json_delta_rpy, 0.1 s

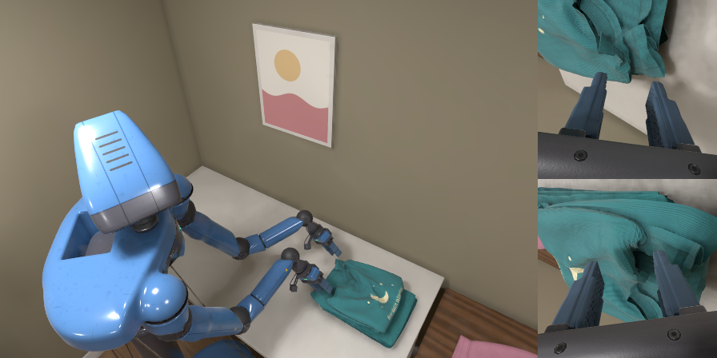R 595 81 919, 57 -25 -78, -57 56 -60, 50. L 692 262 916, 55 -38 -74, -33 71 -62, 40. Base. Camera 355 -794 2286, 5 77 -64, 99 -13 -8

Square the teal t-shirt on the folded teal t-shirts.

{"right": {"position": {"x": 3.8, "y": 1.6, "z": -3.8}, "rotation": {"roll": -1.3, "pitch": -1.1, "yaw": 0.2}}, "left": {"position": {"x": 6.2, "y": -4.2, "z": -4.5}, "rotation": {"roll": -3.4, "pitch": 0.3, "yaw": 2.1}}}
